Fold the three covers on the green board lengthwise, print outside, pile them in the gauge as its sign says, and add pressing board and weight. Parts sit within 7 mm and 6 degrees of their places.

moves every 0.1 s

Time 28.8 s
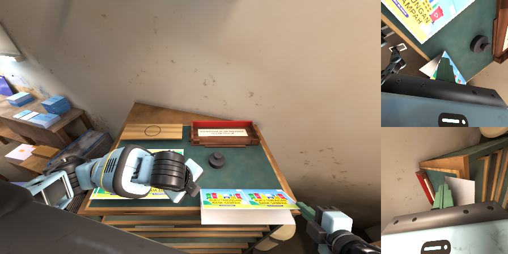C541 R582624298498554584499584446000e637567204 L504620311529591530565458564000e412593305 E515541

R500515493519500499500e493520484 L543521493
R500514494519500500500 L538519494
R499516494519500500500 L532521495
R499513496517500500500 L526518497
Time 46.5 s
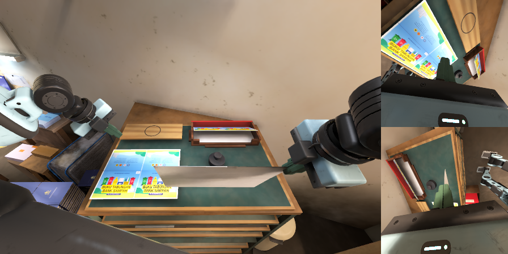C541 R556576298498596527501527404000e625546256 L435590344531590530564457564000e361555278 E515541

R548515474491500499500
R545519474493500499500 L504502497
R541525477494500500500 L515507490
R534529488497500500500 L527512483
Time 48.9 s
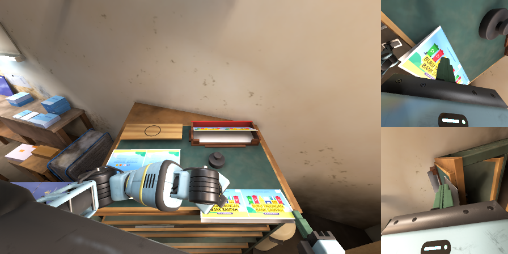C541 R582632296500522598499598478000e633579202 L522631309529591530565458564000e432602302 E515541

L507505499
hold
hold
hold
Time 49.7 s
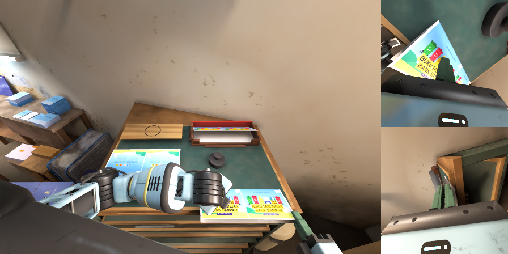C541 R581633296500519598499598481010e632580202 L524633309530590530564457564000e433603301 E515541

R501499500
R507499498
R512499494
R511500483
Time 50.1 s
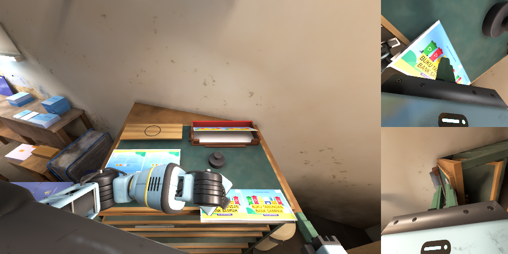C541 R585632294500519598499598481008e633578200 L524633309530590530564457564000e433603301 E515541

R505501473501500500524
R491504477504500500500e498503497 L500502500
R476507489508500500521 L500503500
R464507498509500500500 L499504501
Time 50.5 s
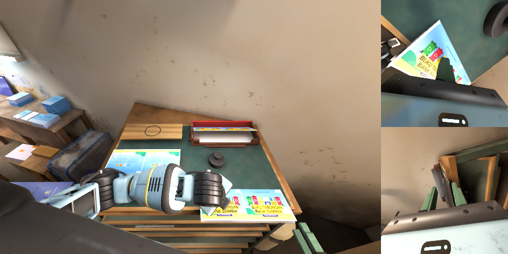C541 R579635287500512599499599488036e632580199 L524634309530590530564457564000e433603301 E515541

R457507499507500500500 L499504501
R457504501505500500500
R460503503504500500500
R471503509503500500500
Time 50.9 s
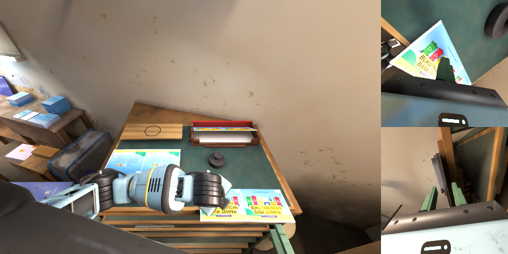C541 R562636287500504600499600496036e624595202 L524635309530590530564457564000e432603301 E515541

R484502515
R494500518
R498500516
R500501509500500500500e499501508
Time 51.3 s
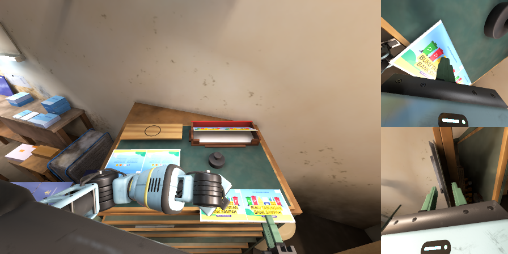C541 R559637294500504600499600496036e620600206 L524635309530590530564457564000e432603301 E515541

R500500503
R500500500
hold
hold
R500500500500500500464
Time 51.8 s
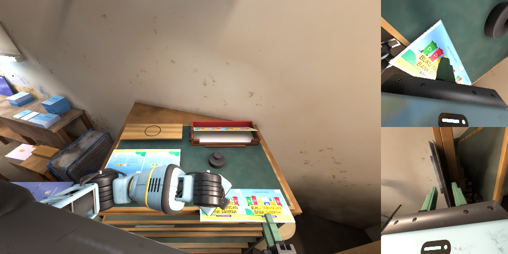C541 R559637294500503600499600497036e620600207 L524635309530590530564457564000e432603301 E515541

hold
hold
hold
hold
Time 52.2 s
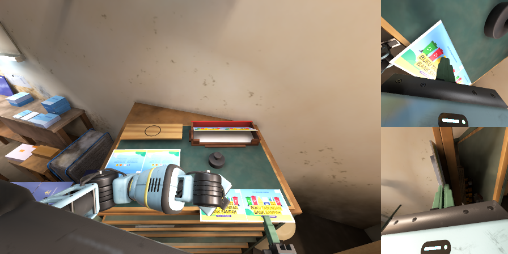C541 R559637294500503600499600497002e620600207 L524635309530590530564457564000e432603301 E515541

hold
L499498500
L495486500
L489473501
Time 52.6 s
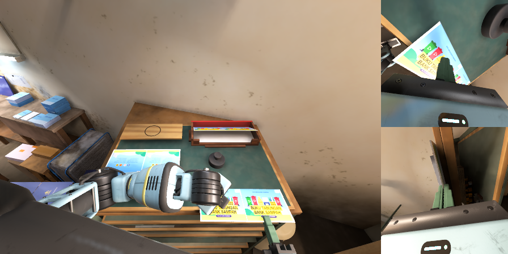C541 R559637294500503600499600497001e620600207 L523631309530590530564457564000e432603302 E515541

L480465504
R500498500 L472463508
R500485500498499500500 L465468513
R499471502496499500500 L460474516
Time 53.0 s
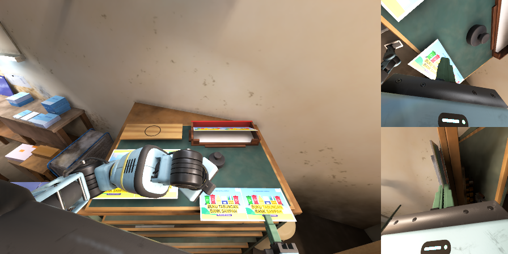C541 R559632294499505600499600495001e621599207 L510617313530590530564457564000e423597306 E515541

R499460506494499500500 L457479518
R499455512493500500500 L455482519
R498459524494499500500e509488519 L455483519
R497469536495499500500e504494530 L456483519
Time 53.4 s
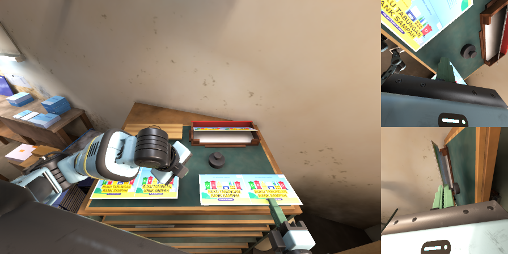C541 R558615302498514599499599486001e626593210 L490609321530590530564457564000e404589305 E515541

R498482546496500501500 L456483519
R498491551498500501500 L455483519
R498497552498500500500 L455485519
R498497552498500500500 L455485519
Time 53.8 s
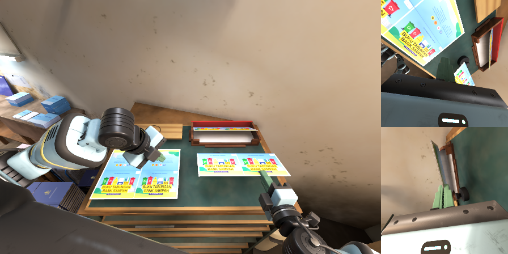C541 R557611323498518598499598482001e623594225 L471602329530590530564457564000e385579299 E515541

R499497552e488499538 L455486519
R499497552498500500500 L454486519
R498497553 L454486519
R498497552498500500500 L455486518
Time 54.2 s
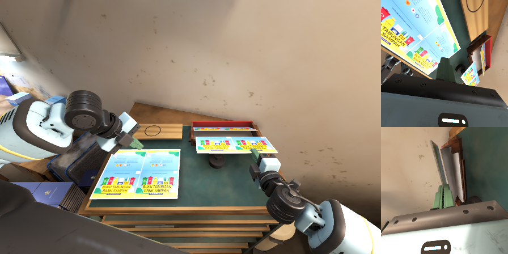C541 R556610346498520598499598480001e617594241 L451596337530590530564457564000e369567288 E515541

R499498551498500500500 L457486518
R499497551 L460487517
R498498550498500501500e481490534 L469491513
R498498545 L479494509
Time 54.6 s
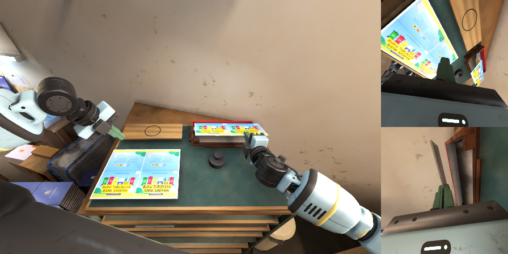C541 R555608368498523597499597477001e609591256 L436591344531590530564457564000e361557279 E515541

R500499535499500500500 L490496505
R500500523 L497499501
R500500511499500500500
R500500503
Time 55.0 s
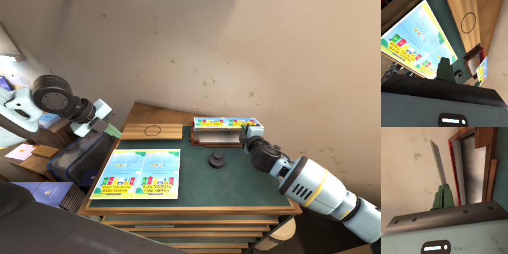C541 R555608377497524597499597476001e603589263 L435590344531590530564457564000e361556278 E515541

R500501500
hold
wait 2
R500499502495500500500
R500498505490500499500
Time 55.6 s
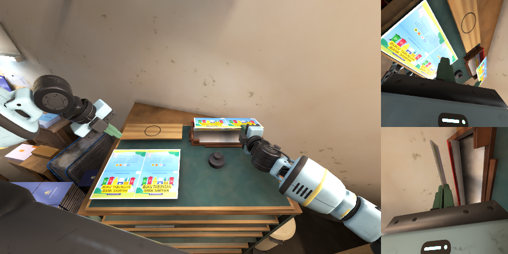C541 R555608377497527596499596473001e604588264 L435590344530590530564457564000e361556278 E515541

R500496509486500499500
R499498510483500500500
R499497511482500500500
R500498511482500499500
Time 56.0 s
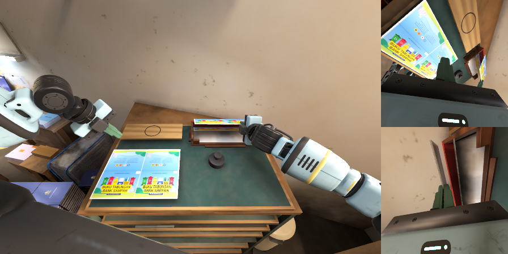C541 R555607381498548588500588452001e602576272 L435590344530590530564457564000e361556278 E515541

R499499512483499500500
R499502511485499500500
R499510509489500500500e484488513
R499519507494500500500e486498508
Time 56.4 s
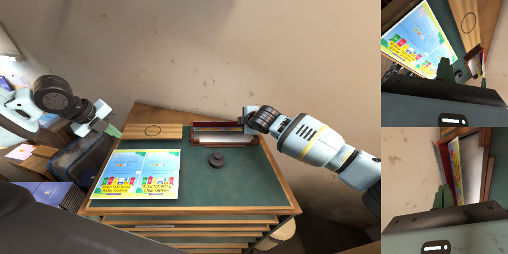C541 R554609386498565576501576435001e596567279 L435590344530590530564457564000e361556278 E515541

R500523505500500500500e491508502
R501523501504500500500e497515497
R501519497509501500500e504519492
R500515495512501500500e507522488
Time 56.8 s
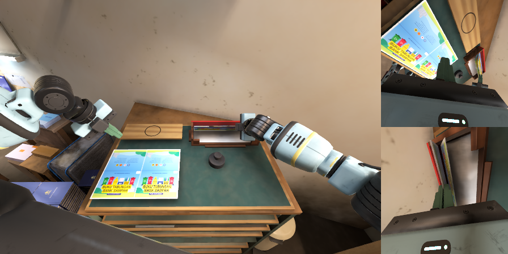C541 R555618387498562579501579438001e594573278 L435591344530590530564457564000e361556278 E515541

R500512495511500500500
R500507497508500500500
R500503498504500500500
hold
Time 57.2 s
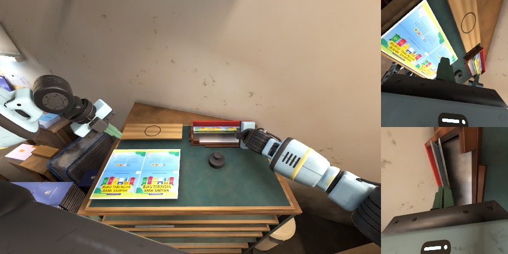C541 R554621385498552585501585448001e596579274 L435590344530590530564457564000e361556278 E515541

hold
hold
R500503499500500500514
R500505497500500500529
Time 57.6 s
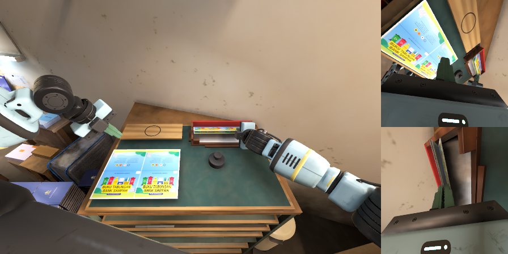C541 R554622385498552586501586448011e596579274 L435590344530590530564457564000e361556278 E515541

R500506496
R500506496500500500526
R500508495
R501507493
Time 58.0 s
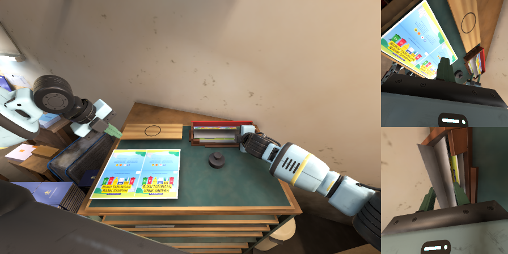C541 R554625383498552586501586448044e596581273 L435590344530590530564457564000e361556278 E515541

R501503484
R500497473
R498488464501500500500
R496481459502500500489
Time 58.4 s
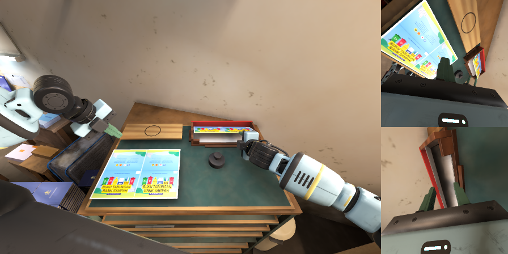C541 R554622371498551586501586449044e604583267 L435590344531590530564457564000e361556278 E515541

R487480456505500500500
R478484454508500501479
R473488453510500501500e506517481
R472489453511500500492
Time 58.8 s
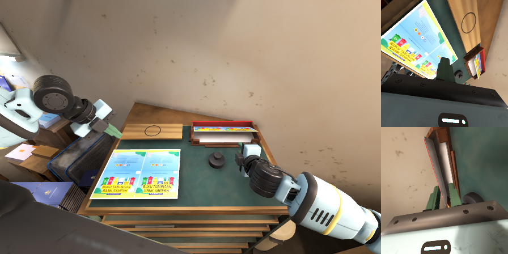C541 R545615350498540591500591460016e610588257 L435590344530590530564457564000e361556278 E515541

R468492454510500500500
R465495456510501501500
R461499459509501501500e480526492
R459502461509500500500e475526495
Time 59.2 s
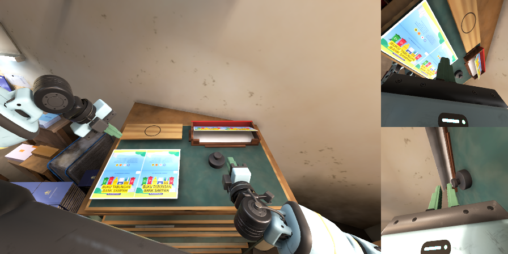C541 R530613332498527596499596473014e605599252 L435590344530590530564457564000e361556278 E515541

R457505464508500500500e470527496
R456509465507500500500e466528495
R456508466508500500500e463526495
R456509466508500500500e462524493
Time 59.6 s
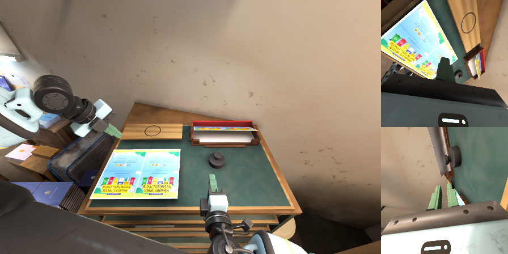C541 R512616316498516599498599484014e591610250 L435590344530590530564457564000e361556278 E515541

R455508466507500500500e460522492
R457508468507500499500e460519492
R462512474507500499500e464516492
R468515481506500500500e470512492
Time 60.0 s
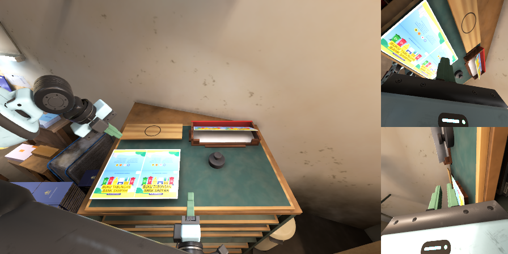C541 R494621304499506600499600494014e574618246 L435590344530590530564457564000e361556278 E515541

R475518490504500501500e475508494
R480521496503499500500
R484521500503499500500
R488517501502500500500
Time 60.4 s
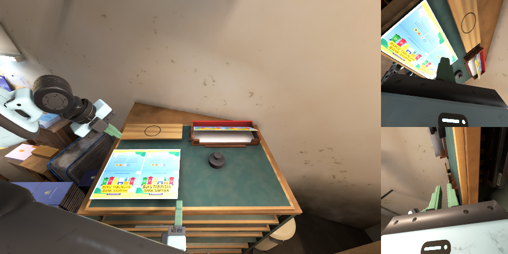C541 R486629302498500600498600500014e565621244 L435590344530590530564457564000e361556278 E515541

R493510501501500500500
hold
R500501500
hold
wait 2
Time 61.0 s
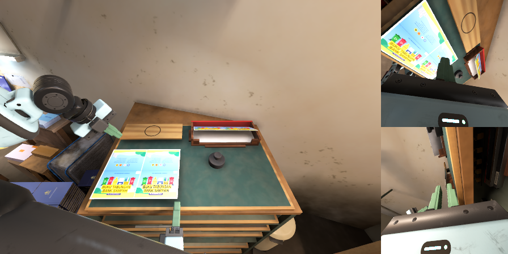C541 R485631302498500600498600500014e562622244 L435590344530590530564457564000e361556278 E515541

R500500506
R500500513
R500500517
R500500518
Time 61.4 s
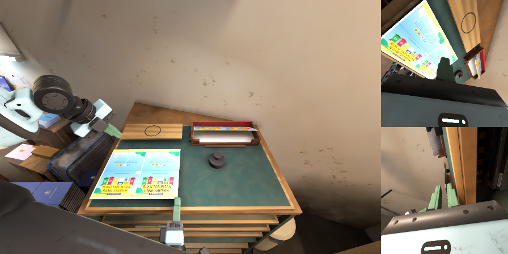C541 R485631307498500600498600500014e562621245 L435590344530590530564457564000e361556278 E515541

R500500517
R500500514e498495509
R500500508
hold
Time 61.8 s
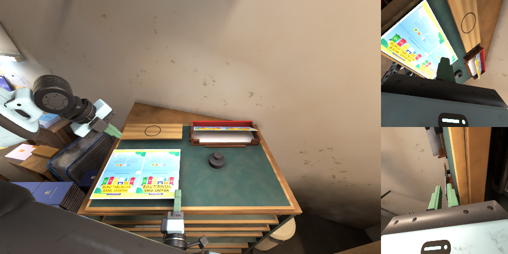C541 R485631313498500600498600500014e562619249 L435590344530590530564457564000e361556278 E515541

hold
R500500499500500500486
hold
R500500500
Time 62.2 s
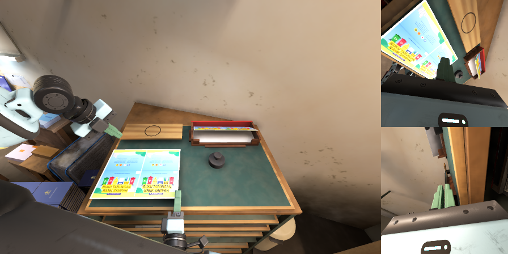C541 R485631313498500600498600500001e562619248 L435590344530590530564457564000e361556278 E515541

hold
R500499500
R500493500498500500500
R501487500496500500500
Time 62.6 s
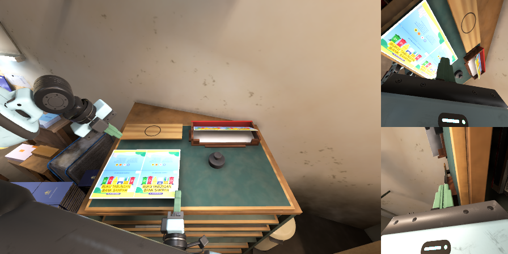C541 R485630313498501600498600499000e562619249 L435590344530590530564457564000e361556278 E515541

R501486500496500500500
R501490500497500500500
R501495500
hold
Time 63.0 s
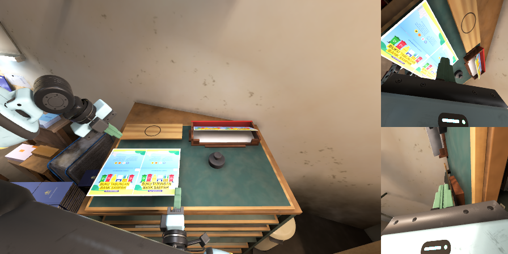C541 R485626312498506600498600494000e563619249 L435590344530590530564457564000e361556278 E515541

hold
hold
R500499500e500495509
Re500487521
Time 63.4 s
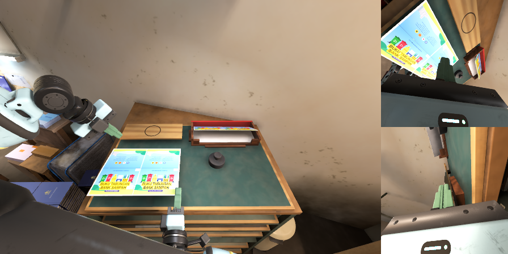C541 R485625312498505600498600495000e563618250 L435590344530590530564457564000e361556278 E515541

R499499501e499481529
Re497479531
Re495477530
Re493476528
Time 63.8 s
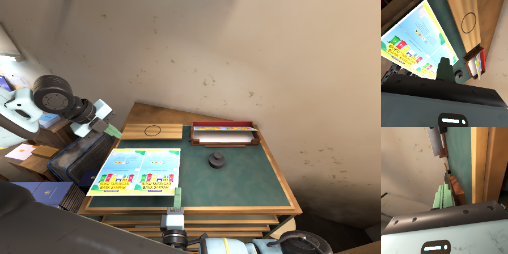C541 R485625312498505600498600495000e562609263 L435590344530590530564457564000e361556278 E515541

R500499500e491475526
R500500500e489475525
R500499501500501500500e487474523
Re486474521
